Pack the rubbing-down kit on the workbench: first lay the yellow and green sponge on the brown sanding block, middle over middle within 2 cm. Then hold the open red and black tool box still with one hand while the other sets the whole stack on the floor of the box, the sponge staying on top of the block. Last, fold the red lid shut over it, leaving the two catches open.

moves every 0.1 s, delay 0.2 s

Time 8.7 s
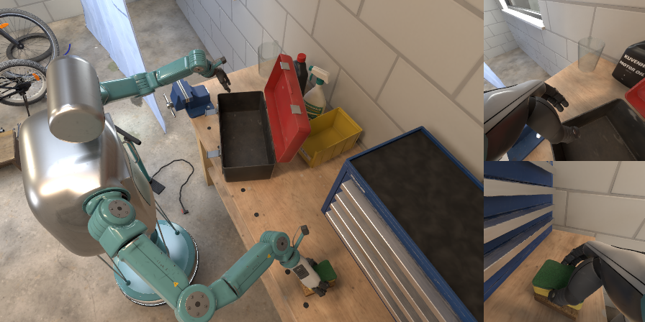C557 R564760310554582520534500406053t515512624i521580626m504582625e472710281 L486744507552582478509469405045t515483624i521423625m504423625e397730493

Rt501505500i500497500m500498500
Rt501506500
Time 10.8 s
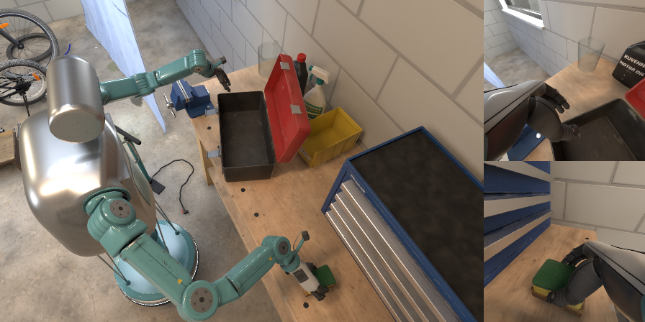C557 R564771309554582519533500406075t515502625i521592626m504592626e473715283 L486744507552582478509469405034t516478624i521430625m504429625e397730493

Rm500502500 Lt500497500
Lt500499500
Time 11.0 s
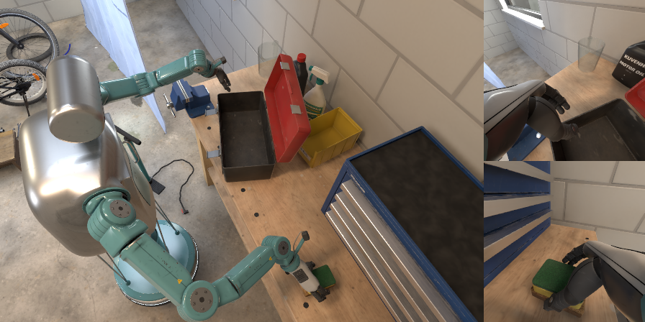C557 R564771309554582519533500406085t515497625i521596625m504596625e473715283 L486744507552582478509469405030t516477624i521432625m504432625e397730493

Lt500493499i500505499m500503499
Lt499500500i500501500m500501500
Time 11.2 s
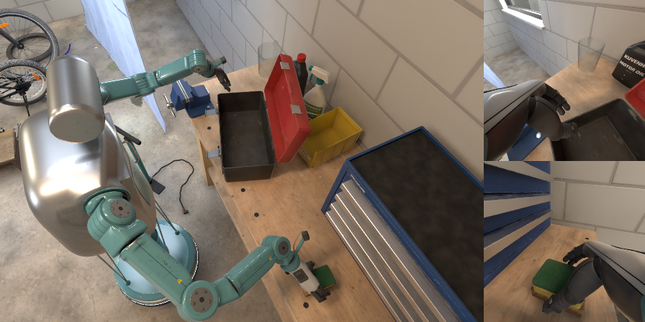C557 R564771309554582519533500406086t515496625i521597625m504597625e473714283 L486744507552582478509469405028t516475624i521433625m504433625e397730493

Lt500494499i500504499m500502499
L501501500t500501501i500497501m500499501
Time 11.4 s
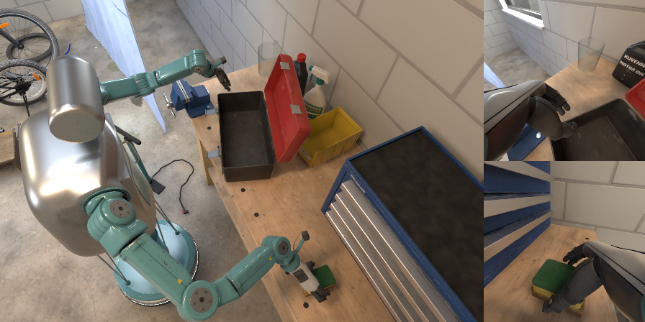C557 R564771309554582519533500406086t515496625i521597625m504597625e473714283 L486744507552582478509469405023t515473624i521435625m504434625e397730493

L501503500
L503506500
R500501500 L504510500i500499500m500499500
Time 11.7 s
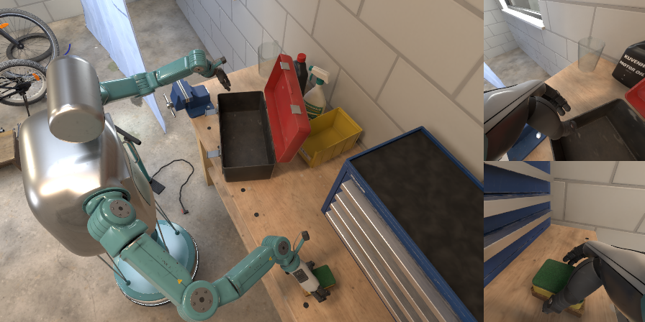C557 R564771309554582519533500406086t515496625i521597625m504597625e473714283 L486744507552582478509469405022t515472624i521435625m504434625e397730493

R500502500 L506514501
R500504500 L508518501
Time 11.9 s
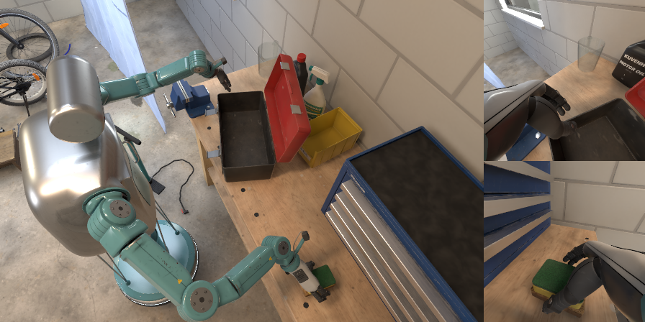C557 R564771309554582519533500406086t515496625i521597625m504597625e473715283 L487746507552582478509469405025t515473625i521433626m504433626e398730493

R500508500e501500501 L509521501
R500512500e502501502 L509520500
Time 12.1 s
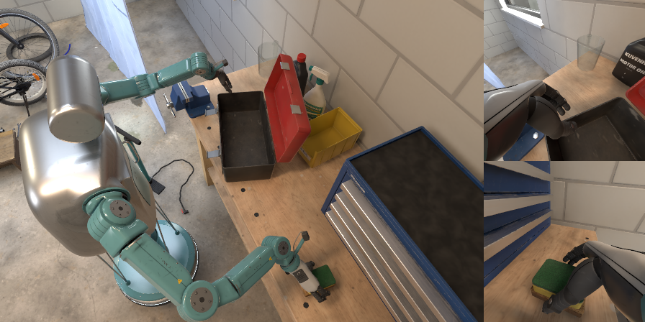C557 R564771309554582519533500406086t515496625i521597625m504597625e473715284 L489750508552582478509469405026t515473625i521433625m504433625e398731492

R500514500 L507516501
R500513500 L505511501
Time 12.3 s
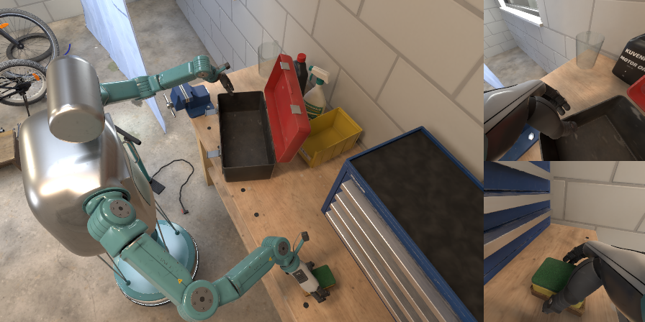C557 R564773309554582519533500406086t515496625i521597625m504597625e473715284 L490754508552582478509469405026t515473625i521433625m504432625e399733491

R500510500 L504508500
R500506501 L502505500e500498501
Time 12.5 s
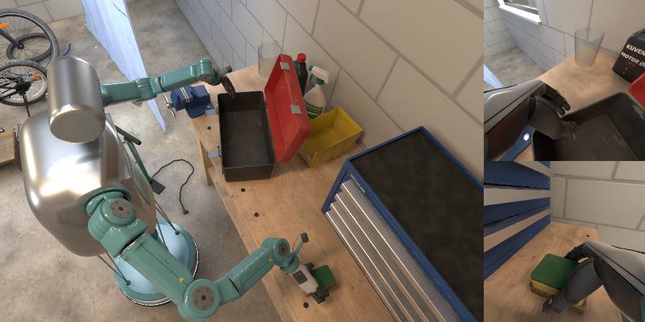C557 R564776309554582519533500406086t515496625i521597625m504597625e473716285 L492757508552582478509469405026t515473625i521433625m504432625e399733490

hold
hold
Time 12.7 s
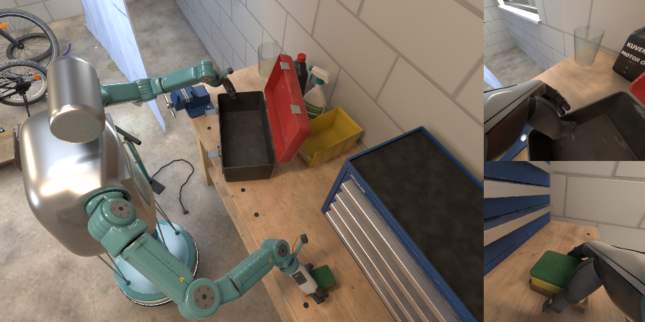C557 R564778309554582519533500406086t515496625i521597625m504597625e473717285 L492758508552582478509469405026t515473625i521433625m504432625e399733490

hold
hold
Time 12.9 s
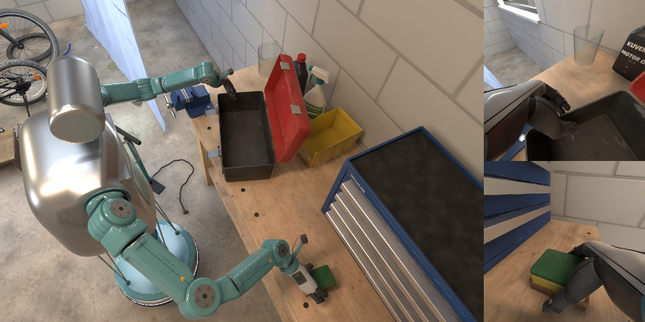C557 R564778309554582519533500406086t515496625i521597625m504597625e473717285 L492759508552582478509469405026t515473625i521433625m504432625e399733490

Rt500504500i500493500m500495500 Lt500494500i500505500m500505500
Rt500510500i500488500m500489500
Rt500510500i500487500m500488500 Lt500494500i500505500m500505500
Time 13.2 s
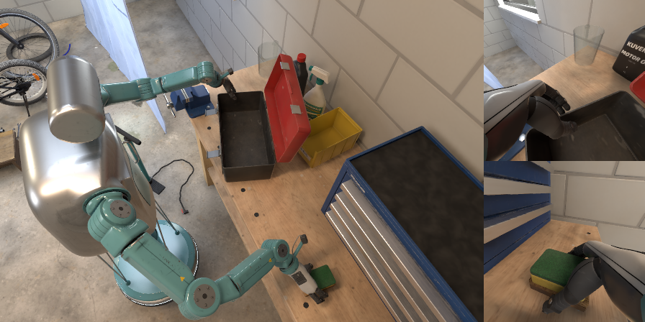C557 R564778309554582519533500406084t515497625i521596625m504596625e473717285 L492758508552582478509469405024t515473625i521434625m504433625e399733490

Rt500509500i500487500m500488500 Lt500495500i500505500m500505500
Rt500509499i500494500m500490499 Lt500495500i500505500m500505500
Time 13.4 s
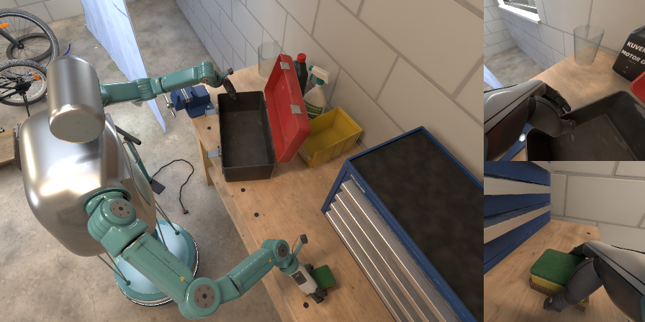C557 R564778309554582519533500406068t515504625i521587625m504588625e473717285 L492758508552582478509469405016t516468625i521437625m504437625e399733490

Rt500509500i500495500m500495500 Lt500495500i500505500m500505500
Rt500499500i500499500m500499500 Lt500495500i500506500m500506500
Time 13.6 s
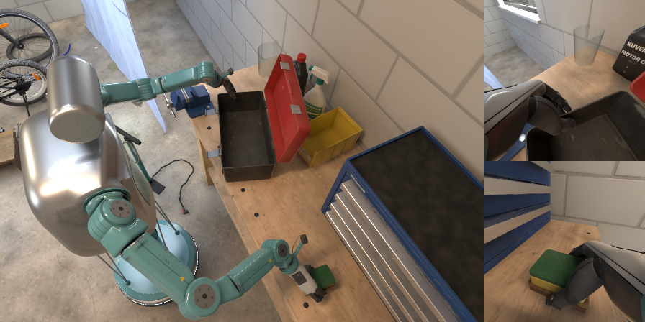C557 R564778309554582519533500406060t515507625i521581625m504582625e473717285 L492758508552582478509469405010t516466625i521440626m504440626e399733490

Rt500506500i500493500m500496500 Lt499495500i500506500m500506500
Rt501514499i499489499m500494499 Lt499498500i500506500m500503500
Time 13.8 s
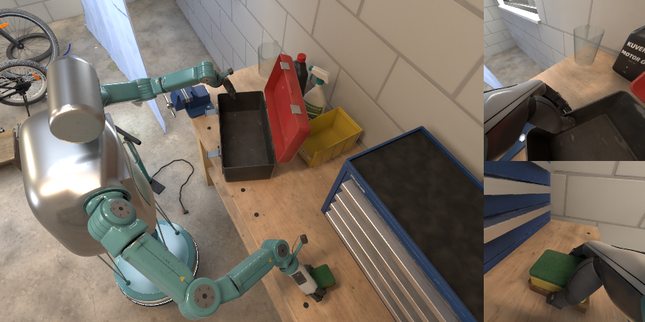C557 R564778309554582519533500406060t515507625i521582625m504582626e473717285 L492758508552582478509469405004t516463625i521444626m504443626e399733490

Rt501520498i499486498m500492498 Lt500495498i500503498m500502498
Lt501488495i499506497m500504497
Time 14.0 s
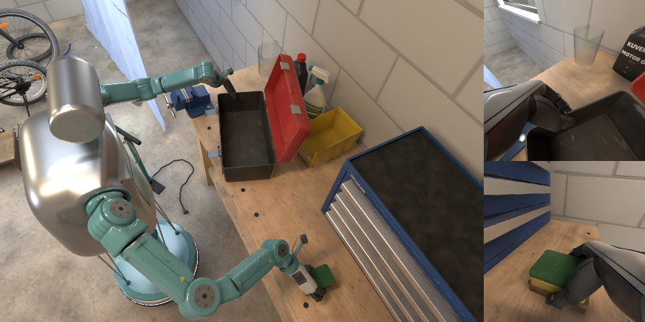C557 R564778309554582519533500406058t515507625i521580625m504581626e473717285 L492758508552582478509469405002t515463625i521446626m504444627e399733490

Rt501520498i500486498m500492498 Lt502481492i499509495m500506496
Lt502481493i499510496m500507497
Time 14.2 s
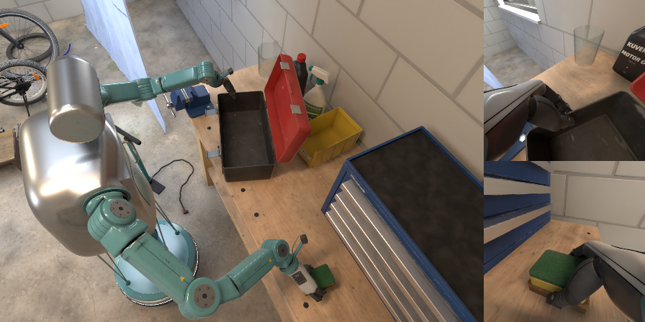C557 R564778309554582519533500406057t515508624i521579625m504580625e473717285 L492759508552582478509469405001t515461624i521447625m504444625e399733490

Rm500493499
Li499510496
hold
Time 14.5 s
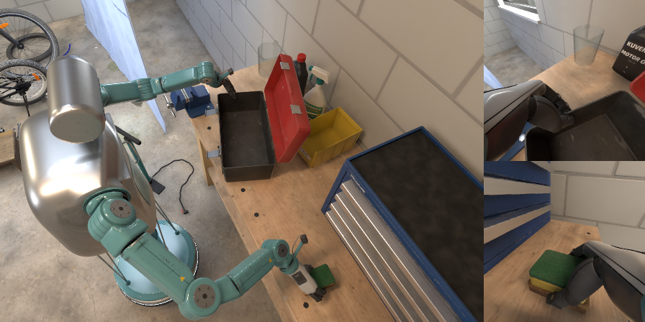C557 R564778309554582519533500406057t515508624i521579625m504580625e473717285 L492759508552582478509469405000t515460624i521447625m504444625e399733490

hold
R499497500500499500500
R499494501500498500500 L500500500
R499489502500496500500
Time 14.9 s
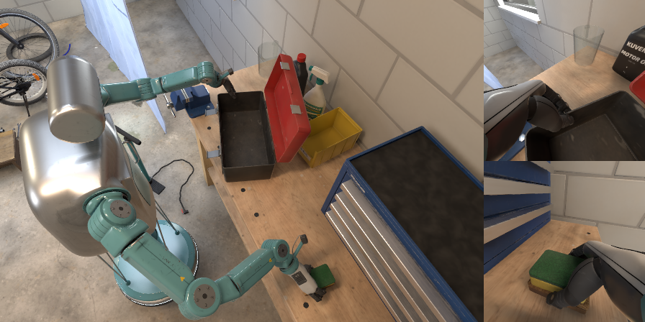C557 R564778309554582519533500406057t515508624i521579625m504580625e473717285 L492758508552582478509469405000t515460624i521447625m504444625e399733490

R498484506500495500500
R495479511500493500500
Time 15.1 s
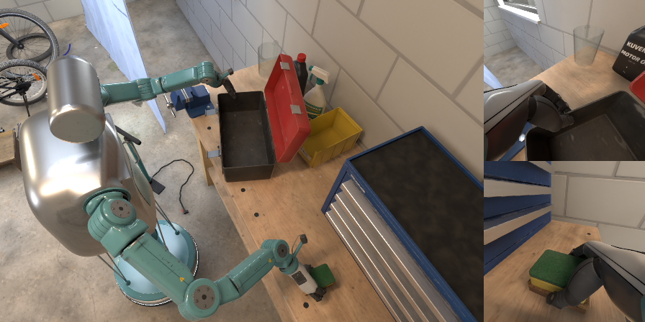C557 R564776310553582520536500407057t515508624i521579625m504580625e473715284 L493759508552582478509469405000t515460624i521447625m504444625e399733490

R493477516500490500500
R490476523500488500500
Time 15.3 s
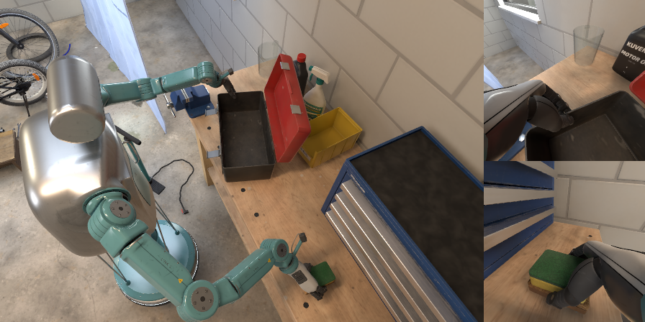C557 R563773311553582522539500408057t515508624i521579625m504580625e472714282 L493759508552582478509469405000t515460624i521447625m504444625e399733490

R487476529500486500500
R485477535500485500500
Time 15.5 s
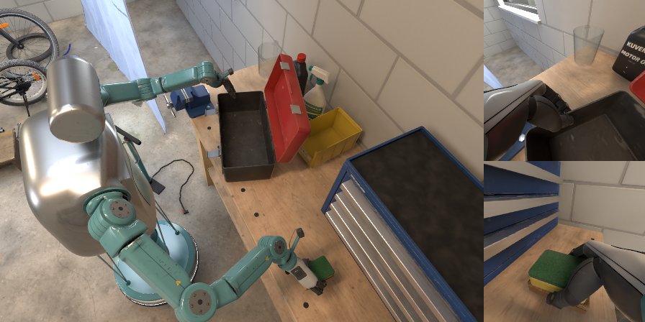C557 R562768315551582526546500411057t515508624i521579625m504580625e471711280 L493758508552582478509469405000t515460624i521447625m504444625e399733490

R483480540500484500500
R482482544500484500500
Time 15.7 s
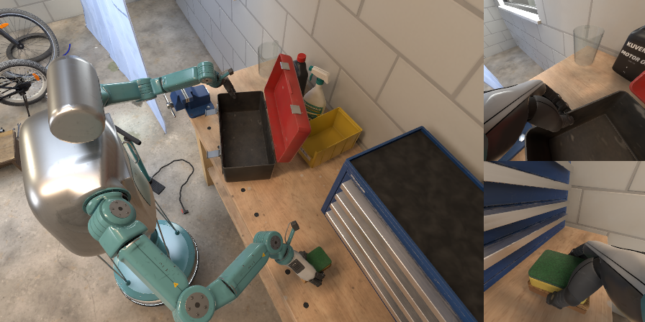C557 R559763322548582531555500416057t515508624i521579625m504580625e471710278 L492758508552582478509469405000t515460624i521447625m504444625e399733490

R481483545501484500500e504496503
R481483545501484500500e506496505
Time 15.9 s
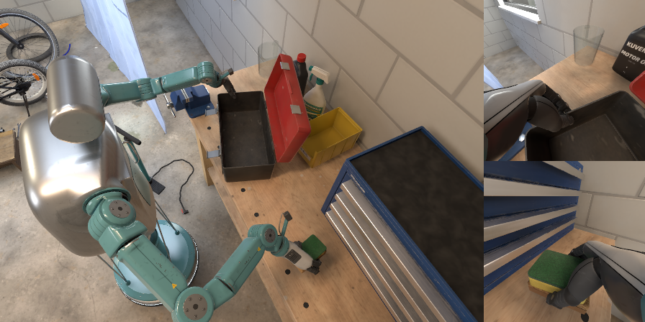C557 R555759331544582536564499423057t515508624i521579625m504580625e471709278 L493758508552582478509469405000t515460624i521447625m504444625e399733490

R481484545500484500500
R481484546500483501500
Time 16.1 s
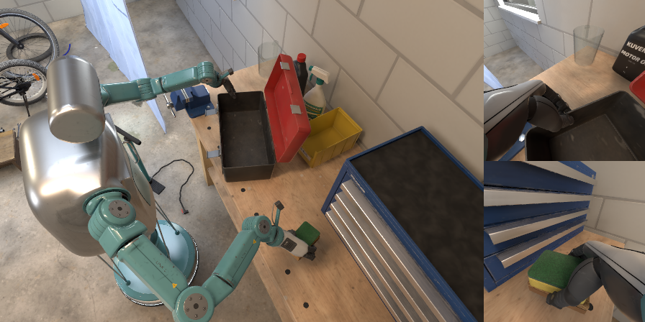C557 R549754344539582543575500434057t515508624i521579625m504580625e472708279 L493759508552582478509469405000t515460624i521447625m504444625e399733490

R482483546500483501500
R482483545500484500500
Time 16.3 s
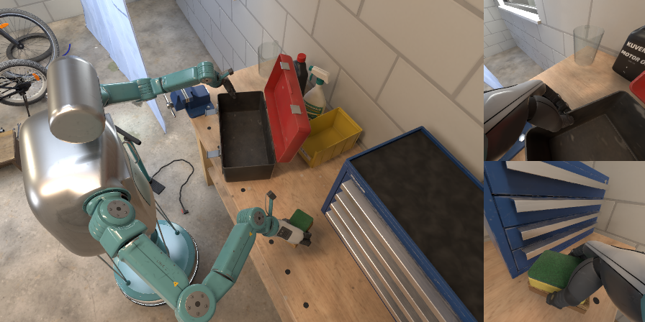C557 R546752351535582546580499440057t515508624i521579625m504580625e474709281 L493759508552582478509469405000t515460624i520447625m504444625e399733490

R481483546501484500500
R481484545501484500500e512499517
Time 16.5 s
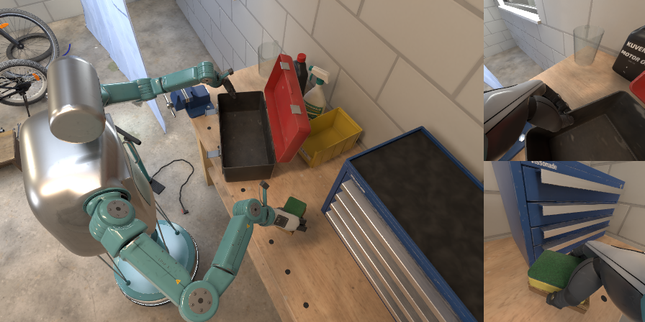C557 R542748361528582550587500451057t515508624i521579625m504580625e476709284 L493758508552582478509469405000t515460624i521447625m504444625e399733490

R481485545500484500500
R481488546500485500500
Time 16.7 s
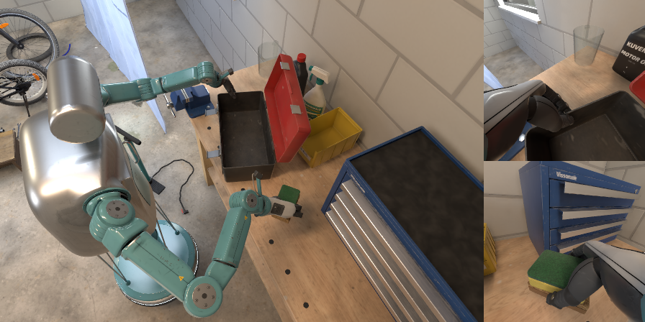C557 R538745371522582553592500461057t515508624i521579625m504580625e478710288 L493758508552582478509469405000t515460624i520447625m504444625e399733490

R481490546500486500500
R481493546500487500500
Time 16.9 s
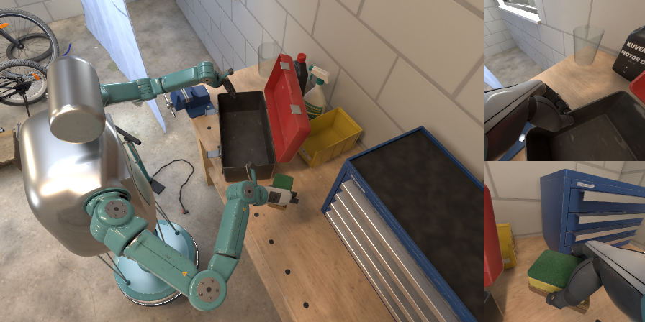C557 R533742380516582555596500472057t515508624i521579625m504580625e481710293 L493758508552582478509469405000t515460624i521447625m504444625e399733490

R481495546500487500500e512503530
R481498547500488500500e511502531
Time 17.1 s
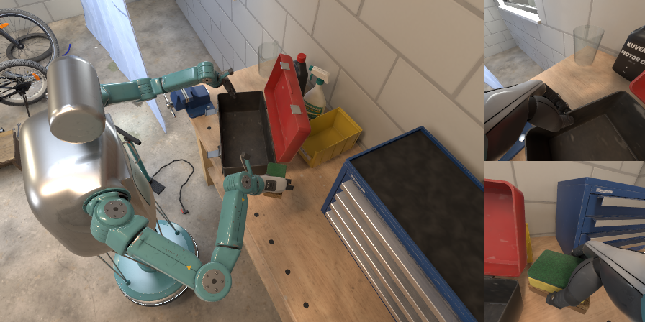C557 R529740390511582556598500482057t515508624i521579625m504580625e484711299 L493758508552582478509469405000t515460624i521447625m504444625e399733490

R481499547501489500500e510503533
R481501546501489500500
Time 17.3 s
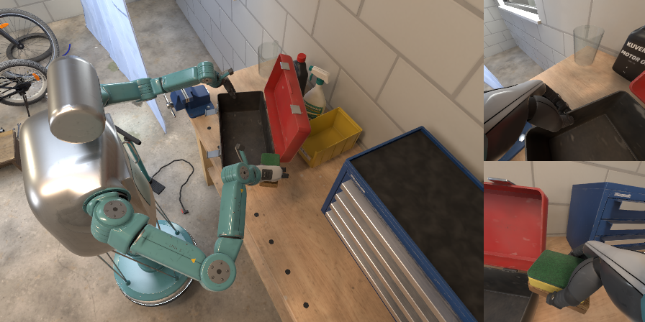C557 R525739400505582557600500491057t515508624i521579625m504580625e486712306 L493758508552582478509469405000t515460624i520447625m504444625e399733490

R481501546500489500500
R481500546500489500500
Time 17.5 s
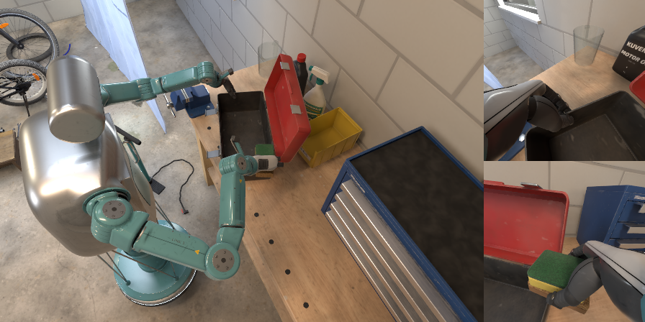C557 R521739410501582557600500499057t515508624i521579625m504580625e488713313 L493759508552582478509469405000t515460624i520447625m504444625e399733490

R481500546500489500500
R482500543500490500500e502499534
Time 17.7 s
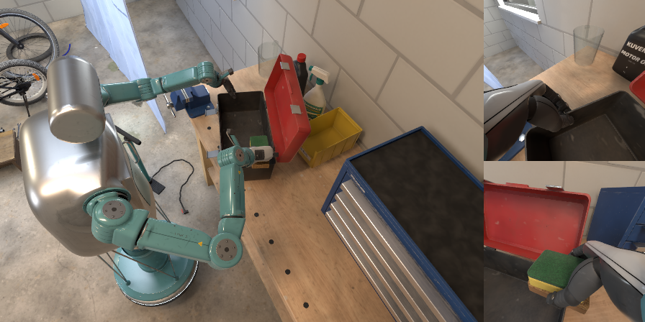C557 R515739423495582557600500510057t515508624i521579625m504580625e489714321 L493758508552582478509469405000t515460624i520447625m504444625e399733490

R484500538500491500500e501497530
R487500531501493500500e499498524
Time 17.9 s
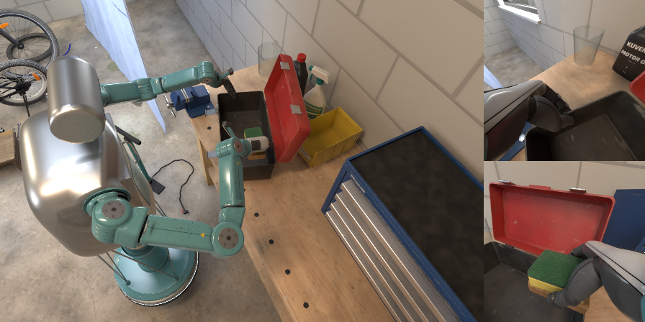C557 R511740432490582556599500517057t515508624i521579625m504580625e489714329 L493758508552582478509469405000t515460624i520447625m504444625e399733490

R490501524501495500500
R493500516500496500500
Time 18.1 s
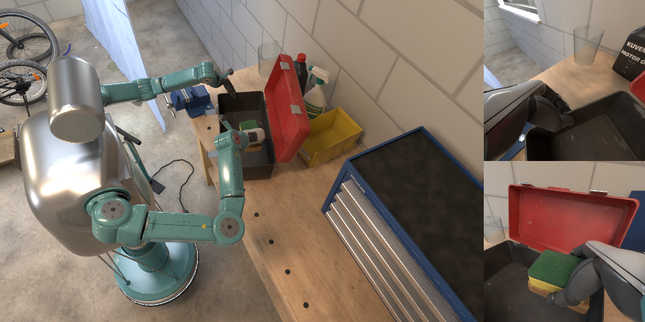C557 R508740439487582556597500523057t515508624i521579625m504580625e489713334 L493758508552582478509469405000t515460624i520447625m504444625e399733490

R496500510
R498500505500499500500
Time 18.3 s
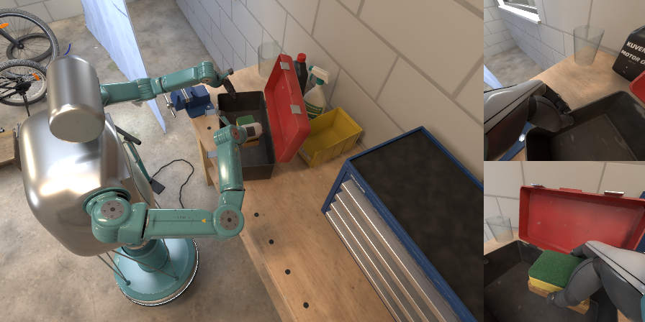C557 R507740443485582555597500526057t515508624i521579625m504580625e489713338 L493759508552582478509469405000t515460624i520447625m504444625e399733490

hold
hold
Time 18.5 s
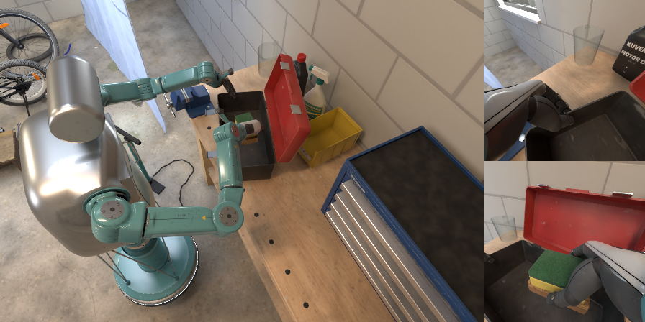C557 R506740444485582555596500526057t515508624i521579625m504580625e489713339 L493759508552582478509469405000t515460624i520447625m504444625e399733490

R500504501
R500510502
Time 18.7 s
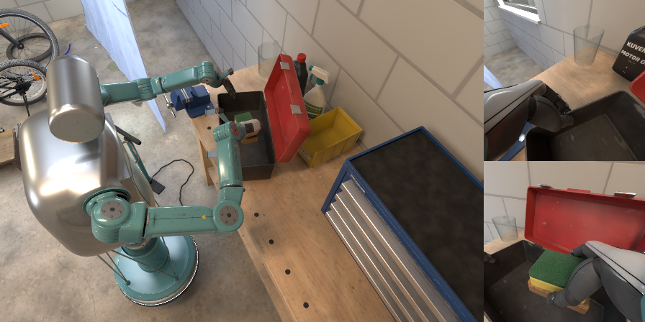C557 R506740444485582555596500527057t515508624i521579625m504580625e489713339 L493758508552582478509469405000t515460624i520447625m504444625e399733490

R501519505 Lt503482493m501508496
R501526508
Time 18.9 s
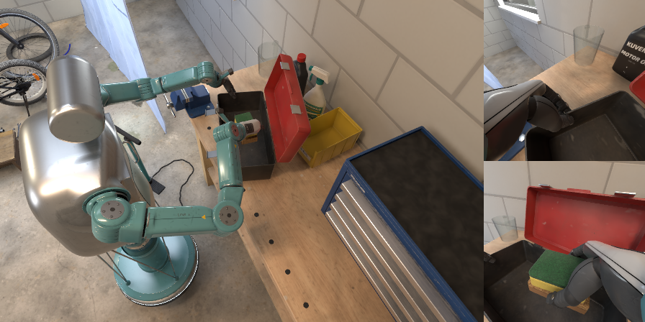C557 R506741444485582555596500527057t515508624i521579625m504580625e488714339 L493759508552582478509469405000t515460624i520447625m504444625e399733490

R501533510
R501536511
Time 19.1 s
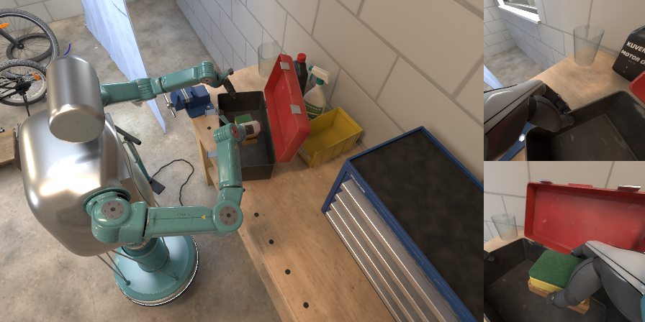C557 R506746446485582555596500527057t515508624i521579625m504580625e487717340 L492759508552582478509469405000t515460624i520447625m504444625e399733490

R501538512e492515510
R501537511e492514511
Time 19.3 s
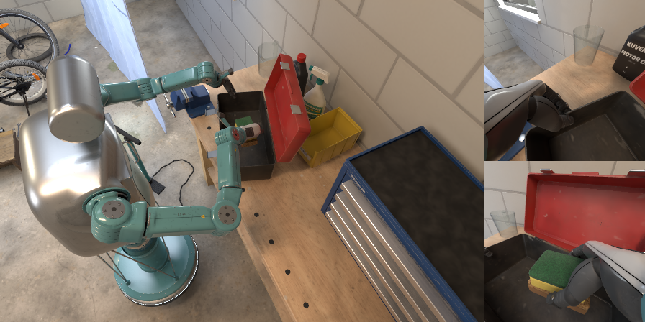C557 R507755449484582555596500527057t515508624i521579625m504580625e485721342 L492759508552582478509469405000t515460624i520447625m504444625e399733490

R501533509e491513509
R500528506e491512507
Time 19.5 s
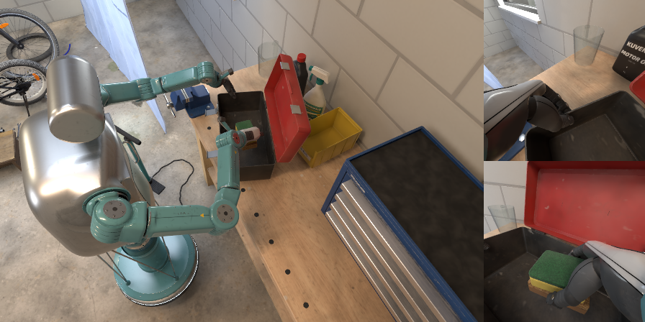C557 R507761450484582555596500527057t515508624i521579625m504580625e483724345 L492759508552582478509469405000t515460624i520447625m504444625e399733490

R500523503e493509505
R500518502
